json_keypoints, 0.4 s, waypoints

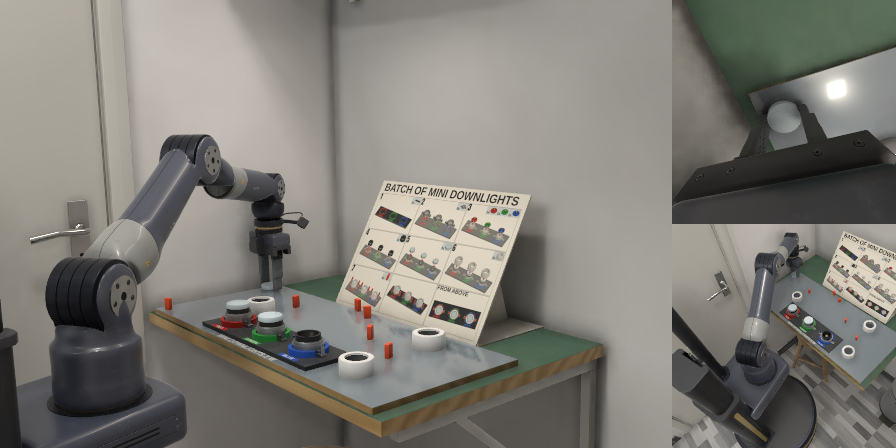R 672 187 30, 0 -1 -100, -27 -96 1, 44. Base. Camera -649 -1051 453, 78 61 -16, 61 -79 -3
{"arm": {"points": [672.6, 187.6, 149.8, 680.8, 217.6, 29.6, 663.9, 156.1, 30.0]}, "base": [0.0, 0.0, 0.000]}

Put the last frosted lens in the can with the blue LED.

{"arm": {"points": [632.1, 139.3, 203.4, 639.3, 164.7, 83.2, 625.0, 112.7, 83.5]}, "base": [-0.1, -0.2, 0.000]}
